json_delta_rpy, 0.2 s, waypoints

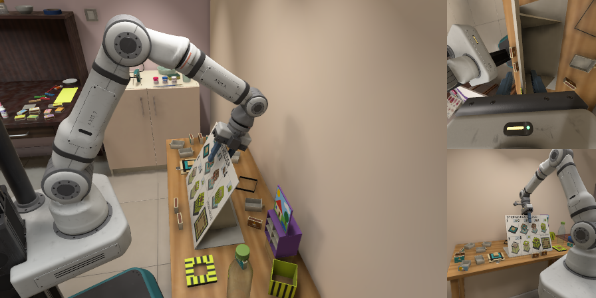R 479 -94 211, -42 18 -89, 83 -33 -46, 39. Base. Camera 90 -715 734, 46 70 -55, 84 -54 3

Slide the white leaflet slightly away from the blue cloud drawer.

{"arm": {"position": {"x": 0.6, "y": -0.7, "z": 0.2}, "rotation": {"roll": 0.0, "pitch": 0.0, "yaw": 0.1}, "grip": 0.24}, "base": {"forward": -0.2, "left": 0.0, "turn_left": 0.0}}
